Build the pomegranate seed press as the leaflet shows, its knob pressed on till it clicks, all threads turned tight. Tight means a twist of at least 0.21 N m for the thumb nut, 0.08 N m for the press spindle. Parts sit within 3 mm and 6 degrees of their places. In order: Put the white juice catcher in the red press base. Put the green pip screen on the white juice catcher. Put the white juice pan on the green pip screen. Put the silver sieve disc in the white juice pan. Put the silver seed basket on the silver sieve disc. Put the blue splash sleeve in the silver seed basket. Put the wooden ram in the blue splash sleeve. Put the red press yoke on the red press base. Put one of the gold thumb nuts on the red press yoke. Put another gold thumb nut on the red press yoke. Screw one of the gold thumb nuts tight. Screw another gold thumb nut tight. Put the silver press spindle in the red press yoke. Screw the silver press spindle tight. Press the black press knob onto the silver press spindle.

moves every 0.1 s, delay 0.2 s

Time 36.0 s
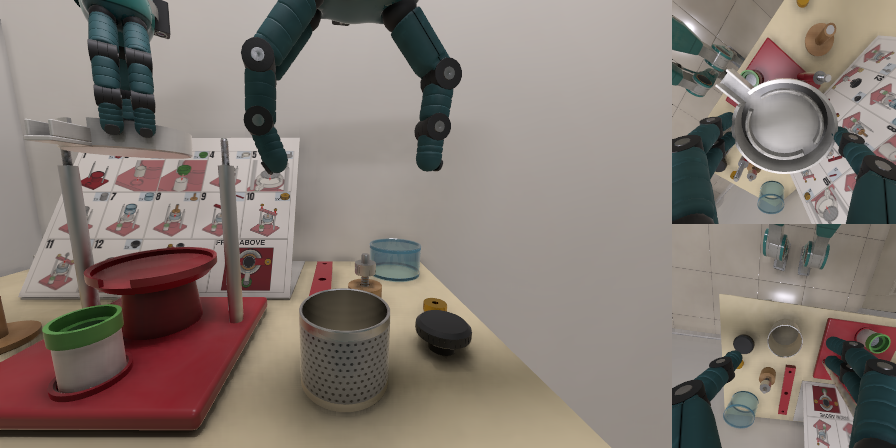C510 R503496292501600500402501481093t500445645i512554647m488554646e578438290 L448493318500600500439500579105t500562646i512440647m488441647e386445278 E504509

L505545500500498500500
L504534500500498500500
L503522499
L501512499
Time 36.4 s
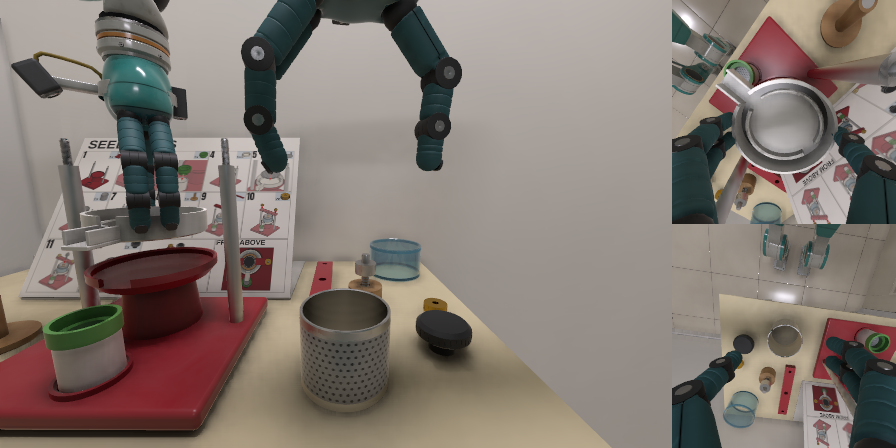C510 R503496292501600500402501481093t500445645i512554647m488554646e578438290 L450510318499600499436500577105t500562646i512440647m488441647e385450280 E504509

L500505500500499499500
L500501500
Le500497499
hold
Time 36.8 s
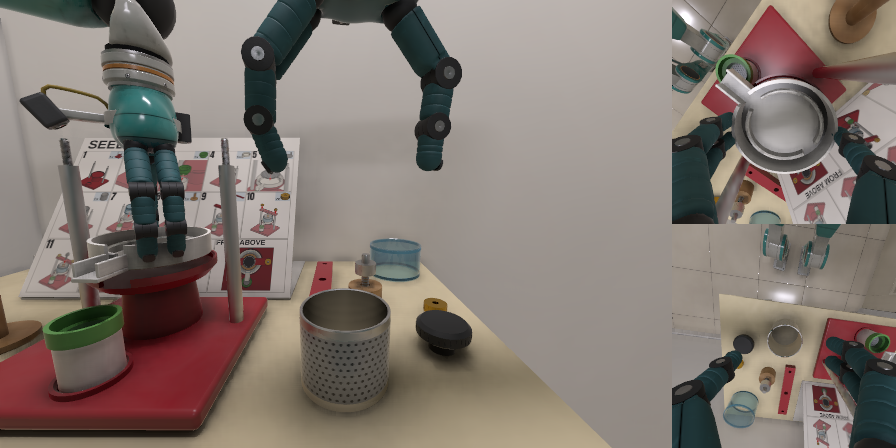C510 R503496292501600500402501481093t500445645i512554647m488554646e578438290 L451515317500600499435501576105t500562646i512440647m488441647e385453281 E504509

hold
hold
L500501500501500500500
L500501499
L500502499501501499500
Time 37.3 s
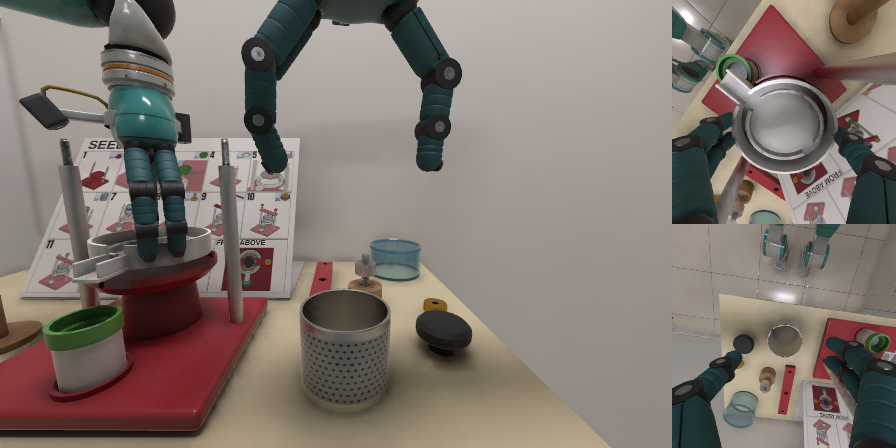C510 R503496292501600500402501481093t500445645i512554647m488554646e578438290 L451515317500600499435501576105t500562646i512440647m488441647e385452281 E504509

L500504499
L500506500
L500506500
L501505500
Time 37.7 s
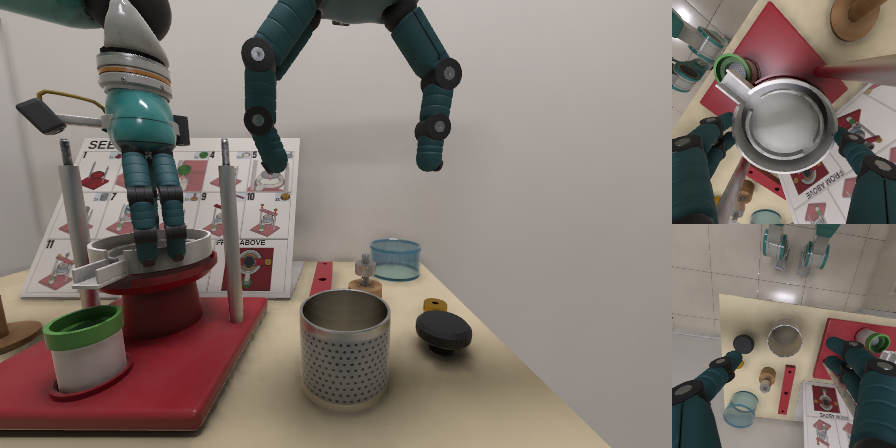C510 R503496292501600500402501481093t500445645i512554647m488554646e578438290 L451517317501600501436500577105t500562646i512440647m488441647e385453280 E504509

L500505500
L500504500
L500500500
hold
